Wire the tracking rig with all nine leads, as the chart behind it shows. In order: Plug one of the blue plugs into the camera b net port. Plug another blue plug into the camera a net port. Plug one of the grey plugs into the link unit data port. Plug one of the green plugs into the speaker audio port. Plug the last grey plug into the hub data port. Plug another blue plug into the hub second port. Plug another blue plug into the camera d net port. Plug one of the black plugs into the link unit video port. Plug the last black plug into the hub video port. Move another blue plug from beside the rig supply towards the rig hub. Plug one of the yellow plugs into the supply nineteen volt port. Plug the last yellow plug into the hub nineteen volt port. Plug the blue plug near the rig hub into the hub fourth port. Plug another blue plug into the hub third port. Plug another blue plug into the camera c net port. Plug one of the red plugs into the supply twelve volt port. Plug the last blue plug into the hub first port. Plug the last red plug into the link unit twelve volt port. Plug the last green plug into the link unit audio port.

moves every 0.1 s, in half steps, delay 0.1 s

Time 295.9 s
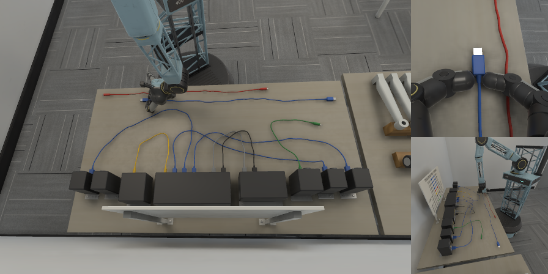C567 R412740399434574515513491599009t500481658i530624657m500514661r470621660e445575385

Rt500512492i500493506m500478485r500496503
Rt500514492i500492506m500477484r500494505
Rt500516491i500492506m500475483r500495504
Ri500492506r500496503
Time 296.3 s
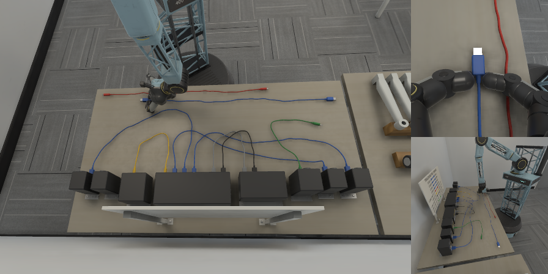C567 R412740399434574515513491599009t500481658i530617663m500514661r470613667e445575385

Ri500492505r500496502
Ri500492505r500497502
Ri500492505r500498501
Ri500492505r500495503
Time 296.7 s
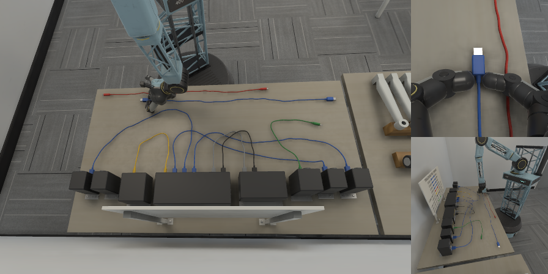C567 R412740399434574515513491599009t500481658i530607669m500514661r470609670e445575385

Ri500492504r500495503
Ri500491504r500495503
hold
hold
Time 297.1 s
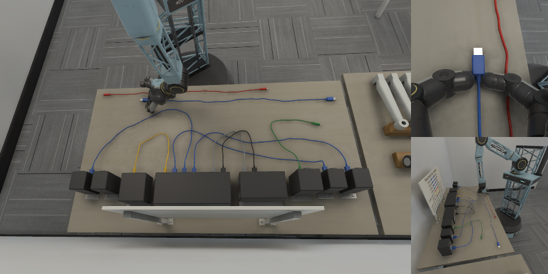C567 R412740399434574515513491599009t500481658i530597675m500514661r470604673e445575385

R501500501
hold
R501502501
R501502501
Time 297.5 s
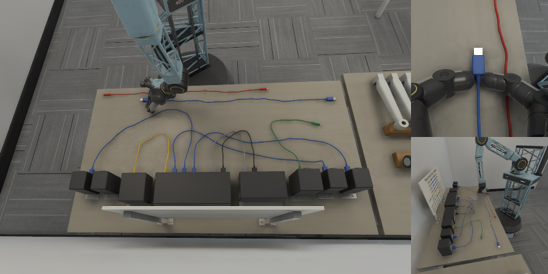C567 R412740399434573515513491599009t500481658i530595675m500514661r470603673e445575385

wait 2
R501498501
R501494501
R500488500t500514492i500499501m500477485r500498501
R500482500t500511494i500497502m500482489r500497501
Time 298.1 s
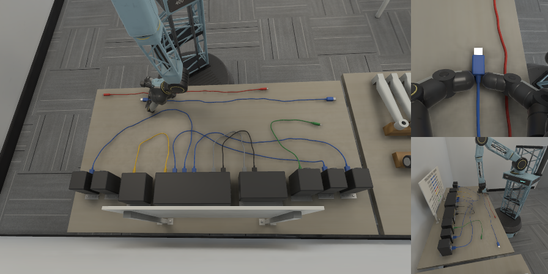C567 R412740399434574515513491599009t500481658i530595675m500514661r470603673e445574385

R500474497500498500500t500508496i500496502m500488493r500497502
R497464489500496500500i500498501r500497501
R487456467500484500500e494456524
R476454446500468500500i500501499r500500499e496452529
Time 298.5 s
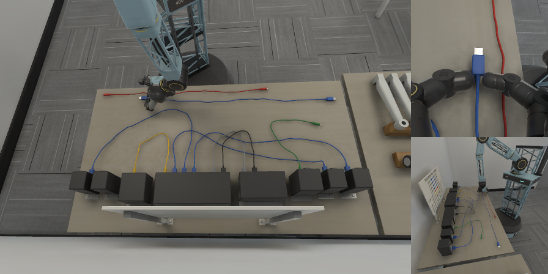C567 R412734398434574514511491599009t500481659i530592677m500513661r470600675e445568388

R469460432497458500500t500509495i500502499m500487492r500498500e499458526
R469470427497454500500t500510494m500484491r500497501
R469478424497452500500t500512493m500482489
R469486424496450499500t500513492m500480487
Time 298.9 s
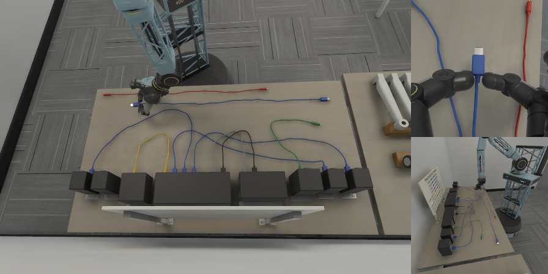C567 R406726384433574495482491598009t500481659i530594676m500513661r470597675e444560394

R469488427496448499500t500515491m500478486
R470488431496448499500t500516490m500476484
R470488431496448499500
R470490431496448496500
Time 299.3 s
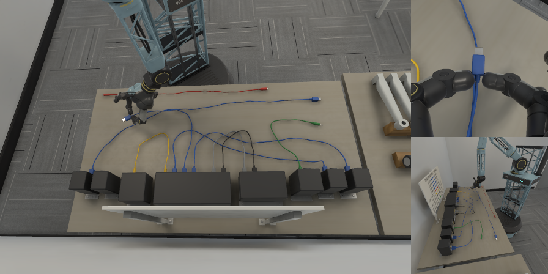C567 R399722367440574469447493585009t500481659i530594676m500513661r470595676e439556397

R470490431496448496500
R470488431497448497500
R470488428497448497500
R470490425496448496500
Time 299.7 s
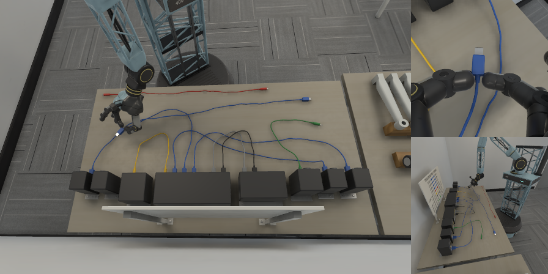C567 R393720351457574448419494559009t500481659i530594676m500513661r470595676e425554402

R466496424497448495500
R464502420497450495500
R464508420497452495500
R466514421498456496500
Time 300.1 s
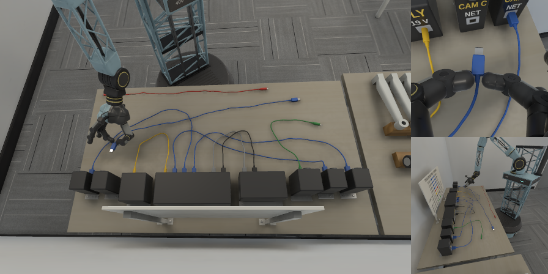C567 R386719331483574434402497521009t500481659i530594676m500513661r470595676e398559411

R474534439498472496500
R488556460497488497500
R499556475499496499500
R501540484
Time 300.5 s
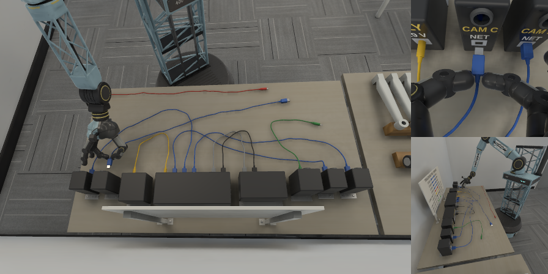C567 R382726320496573432400498504009t500481659i530594676m500513661r470595676e387569412

R501520490t500517489m500475483
R501506490t500517490m500476484r500499500
Rt500513492i500498501m500480488r500497501
R504500498t500510494i500496502m500486492r500496502
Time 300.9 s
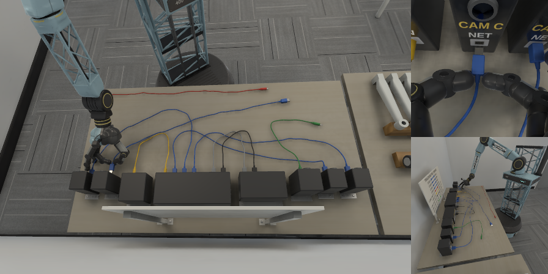C567 R382731317496573432400498503009t500481659i530594676m500513661r470594676e386575410

Rt500509495i500498501m500487493r500498501
Ri500501500r500501500
R500500500
R499500499500496497500
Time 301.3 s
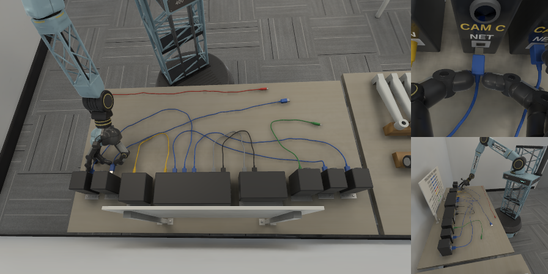C567 R382731317496573432400498503009t500481659i530592677m500513661r470592677e386575410

R496502496500492494500
R489500498501492493500t500510494m500486492
R491498495t500511493i500501499m500483490r500501499
R498500493t500513492m500481489
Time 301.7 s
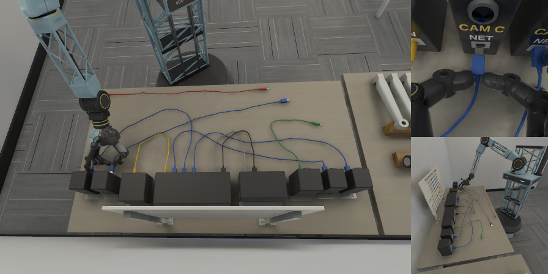C567 R381732316501574432400501499009t500481659i530594677m500513661r470594677e380577414

R501502493500502500500
R500500494
R500500492501498499500
R499500489
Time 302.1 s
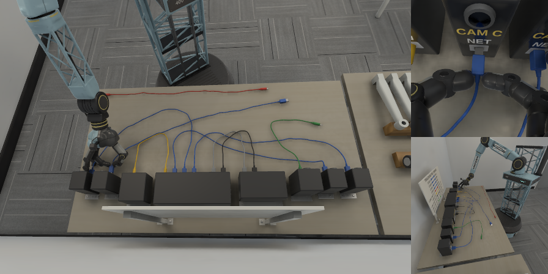C567 R381732315501574433400501500009t500481659i530596676m500513661r470595676e379578414

R499500489499498499500t500515491m500479487
R501500487499500499500t500516490m500476485
R499498486500504500500t500517489m500474483
R500500482500506500500i500498501
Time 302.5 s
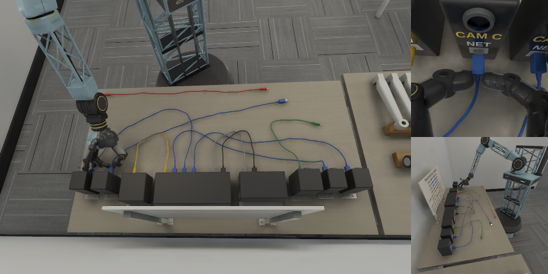C567 R381732314502574433400502499009t500481659i530596675m500513661r470595676e379579414

R500500482500506500500
R498500482500508500500
R496500480500510500500
R496500480499510501500
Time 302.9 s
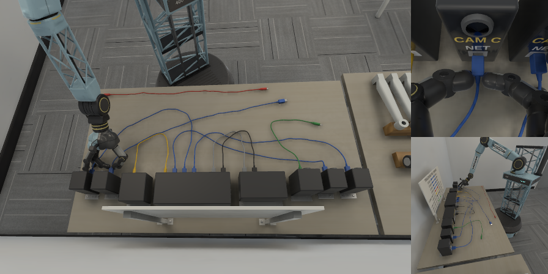C567 R381732312498574433400502505009t500481659i530596675m500513661r470595676e384577410

R496502480500510500500
hold
R495498493499500499500
R494498498499496499500
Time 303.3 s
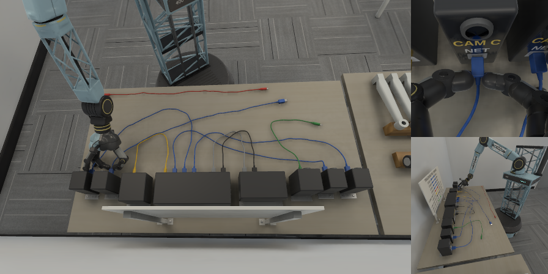C567 R381732312494574433400501510009t500481658i530596676m500513661r470595676e388576407

hold
R497498497
hold
hold
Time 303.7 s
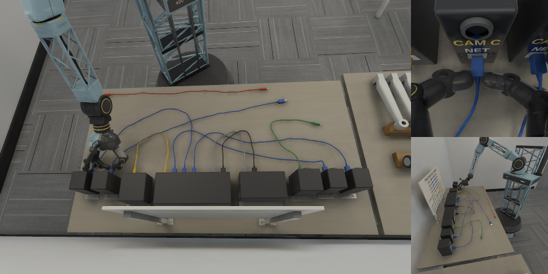C567 R381732312496574432400502508009t500481659i530596676m500513661r470595676e386577409

Rt500517490i500501500m500476484r500501500
Rt500510494i500506497m500486490r500511495
Rt500501498i500513493m500500497r500522487
Rt500497500i500522486m500507499r500521486
Rt500496499i500521486m500508499r500516489
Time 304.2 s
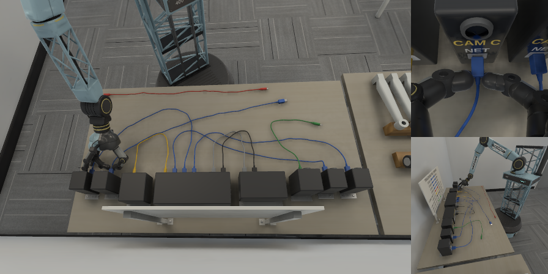C567 R381732312496574433400502508010t500480658i530604671m500514660r470610668e386577409

Ri500517488m500508501r500510492
Rt500497499m500503500r500507495
R500500500t500498500
R503500500502502504500t500499500
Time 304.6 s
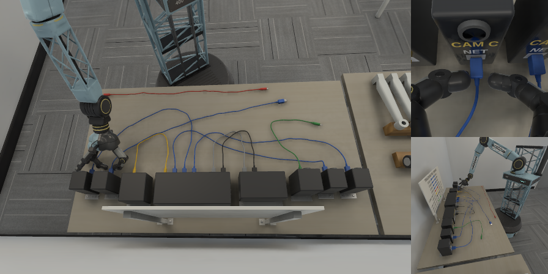C567 R381732311496574433400502508021t500477657i530625657m500521660r470624658e386577409

R504500504502508513500t500501500
R506496505502514518500e595476448
R500498503502512515500e571486462
R496504502
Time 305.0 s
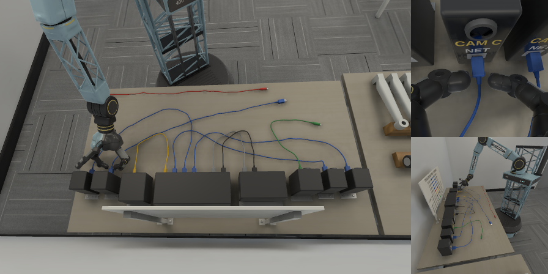C567 R382731312486574434401493514021t500477657i530625657m500521660r470625657e397574402

hold
hold
R503500500
hold
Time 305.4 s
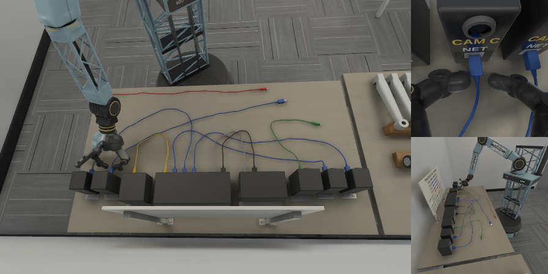C567 R381732312483574435402492515021t500477657i530625657m500521660r470625657e401574400

Rt500504500m500496500
Rm500495500
Rt500504500
Rt500499500m500495500
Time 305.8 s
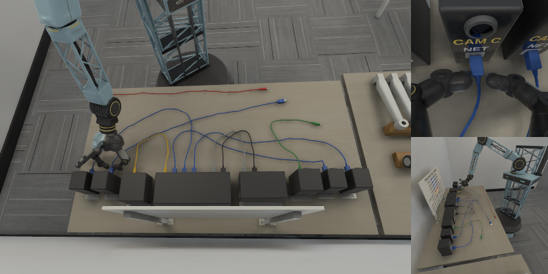C567 R381732312483574435402492515015t500479658i530625657m500517660r470625657e401574400

Rm500495500
Rt500498500m500495500
Rm500495500
R500500500m500495500
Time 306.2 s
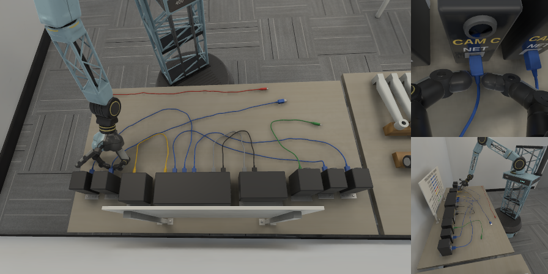C567 R381732312483574435402491516011t500478658i530625657m500512660r470625657e401574400

Rt500505498i500499501m500495497r500499501
Rt500509496i500495504m500490493r500495504
Rt500513494i500492507m500484489r500492507
Rt500512494i500493506m500485490r500493506
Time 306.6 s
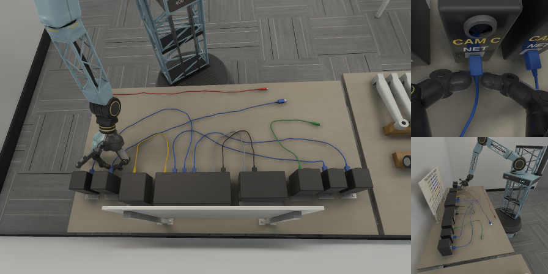C567 R381732312483574435402491515010t500478658i530622659m500511660r470622660e401574400

R499500499t500513494i500492506m500483489r500492506
R498500496t500514493i500492506m500481488r500492506
Rt500515492i500492506m500479486r500492505
R498500493t500517491i500492505m500477484r500492505
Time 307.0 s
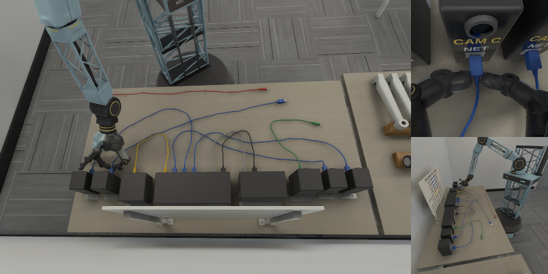C567 R381732312484574435402492515010t500479658i530612668m500512661r470611668e401574400

R498500490i500494504m500476484r500493505
R498500487500502500500i500497502m500476483r500492505
R498500485i500496502r500495503
R498500485t500517491i500498501r500500499
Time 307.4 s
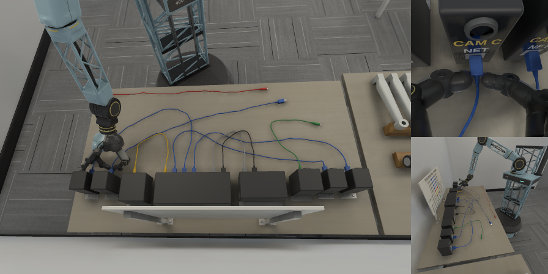C567 R381732311483574435402492516010t500479658i530606671m500512661r470603673e401574400

R498500490m500475483r500500499
R498500496i500497501r500498501
R500500497r500494503
R500500497
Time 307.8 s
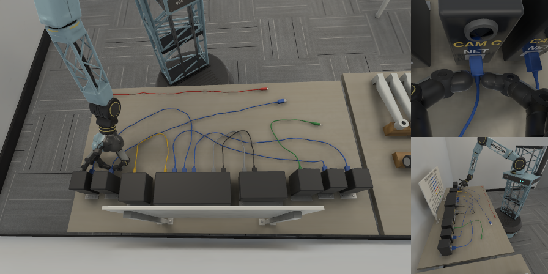C567 R381732311483574435402492516009t500480658i530602673m500512661r470602673e401574400

Rt500517491i500496502
R499500499i500495502r500497501
Rr500497501
Rt500514492i500503498m500480486r500503498
Rt500506497i500516491m500494494r500516491
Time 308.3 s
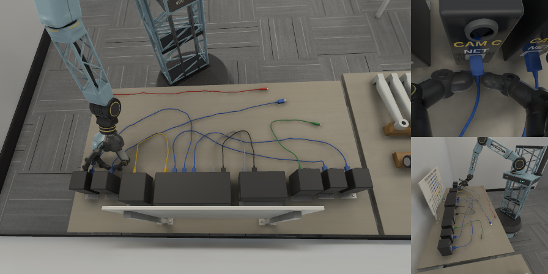C567 R381732311483574435402491516009t500480658i530596676m500512661r470596676e401574400

Rt500499499i500526483m500506498r500522487
Rt500497500i500520487m500509499r500520487
Ri500514489m500509500r500515489
Rm500505501r500509493
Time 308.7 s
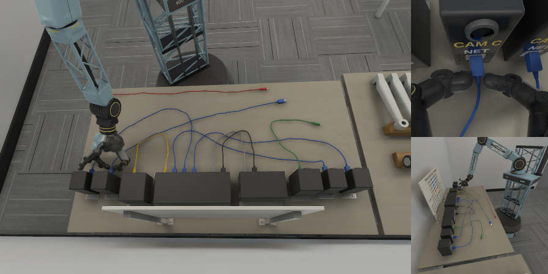C567 R381732311483574435402491516014t500479658i530618662m500516659r470616664e401574400

Rt500498500i500504497
hold
R502496513t500499500r500501499
R507492531t500501500
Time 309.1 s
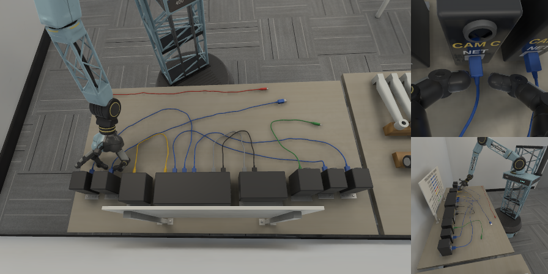C567 R381732311483574435402492516021t500477658i530625656m500521660r470624658e401574400

R525482557t500501500
R547474577
R552456586500504500500
R541440590500508500500m500499500
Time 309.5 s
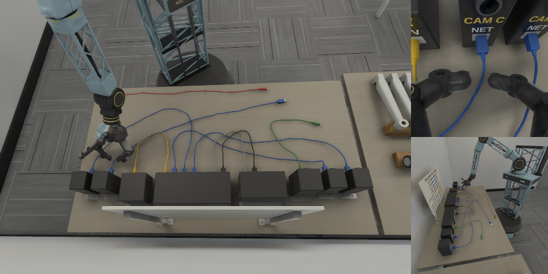C567 R386728323483574435402492516021t500477658i530625657m500521660r470623658e403567403

R513446594500522500500m500499499
R483466600501538501500t500503498i500498502m500494497r500499500
R469482598503546500500t500502500i500499500m500498500r500502498
R465488597501550501500t500502499i500499501m500497499r500501499
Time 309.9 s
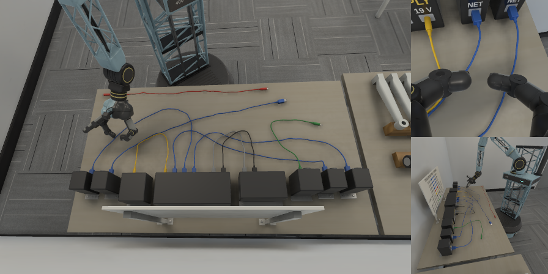C567 R389718344472574438406492532018t500478657i530625657m500519659r470622659e411554408

R464498594501552501500t500499501i500501499m500501502r500504496
R467510588501554501500t500500501m500499500
R467516586501556501500t500503499i500499500m500494498r500501499
R467518586503556503500t500501500i500503497m500500501r500503497
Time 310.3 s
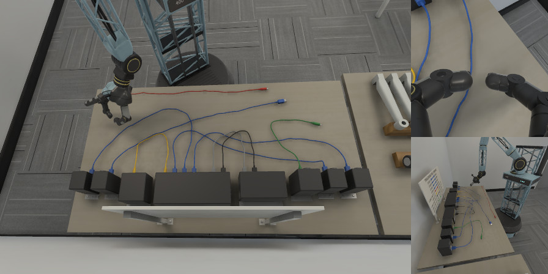C567 R381717364452574453424492565016t500479657i530623659m500518660r470620661e417551408

R470518588503554503500m500502501r500503497
R470520588501554501500i500503497r500505496
R466522590501554501500i500505496
R464524591503552503500
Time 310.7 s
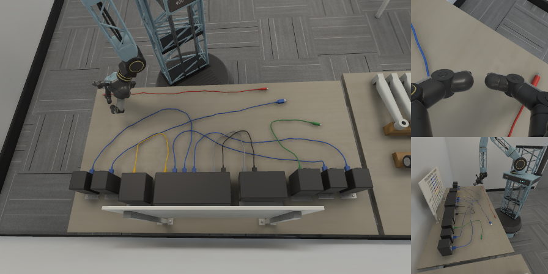C567 R374721384438574476456492589014t500480657i530621660m500518660r470619662e420554404

R467528588504548501500i500503497r500504496
R471530581503540500500i500504497r500503497
R477524562501528501500r500503497
R484516542501518501500i500503497r500505496
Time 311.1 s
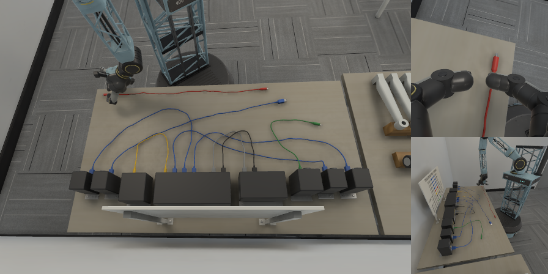C567 R367727404433574499488491599015t500480657i530622660m500518660r470622660e416560401

R493508520500510500500
Rr500503497
hold
R500500500
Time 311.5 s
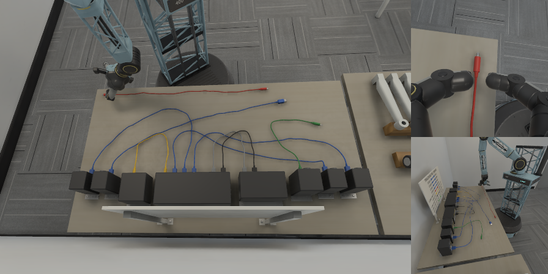C567 R365729409433574505497491600015t500480657i530625657m500518660r470625656e414562400

hold
R496506502
R492514500501502499500
R483524501503504500500
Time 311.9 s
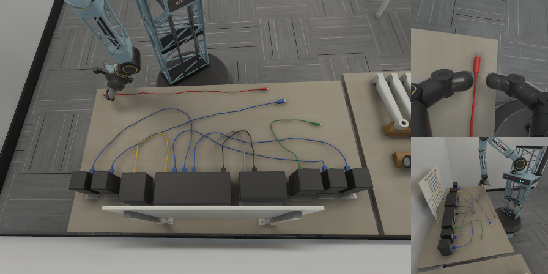C567 R364730409433574505497491600015t500480657i530625657m500518660r470625656e413563400

R477534501501506501500
R480538501
R486536501500502500500
R494526500
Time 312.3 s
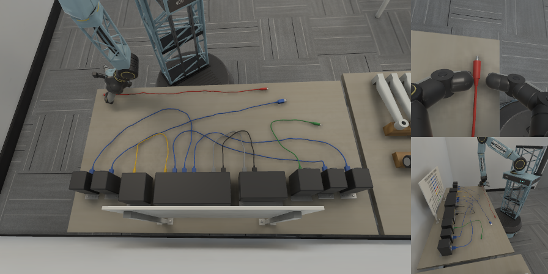C567 R360737410433574508501490599015t500480657i530625657m500518660r470625656e410572397

R500518500
R500508500
hold
Rt500499501
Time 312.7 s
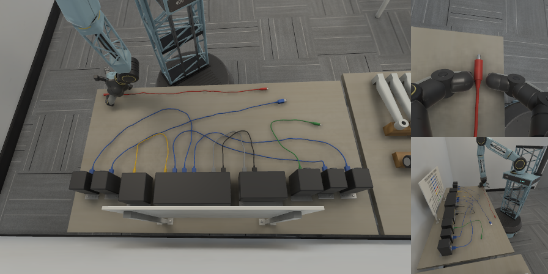C567 R359740410433574508501490599015t500480657i530625657m500518660r470625656e409574396

Rt500500501m500499500
Rt500503501m500496500
Rt500504501m500495500
Rm500495500
Rt500503501m500495500
Rt500503501m500495500
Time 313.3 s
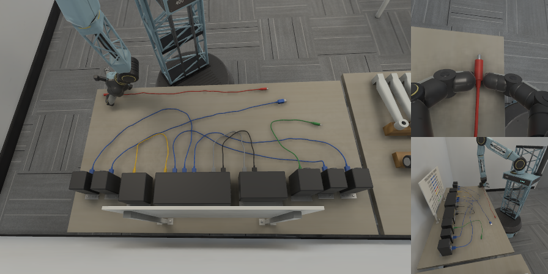C567 R359740409433574508501490600007t500483657i530625657m500514660r470625656e409574396

Rt500499500m500498499r500499501
Rt500505497i500496504m500490494r500495504
Rt500510493i500493506m500482487r500493506
Rt500513492i500493506m500478485r500493506
